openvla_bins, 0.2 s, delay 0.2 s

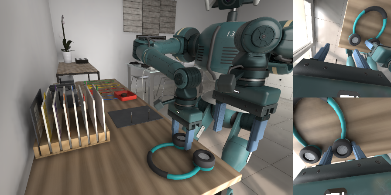R 114 141 532, -2 95 32, -44 -30 85, 58. L 197 85 366, -2 94 33, -44 -30 85, 76. Base. Camera 1105, 2 -94 -33

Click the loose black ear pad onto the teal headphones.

128 123 126 128 128 128 111 128 128 128 128 128 128 176 128 128 128
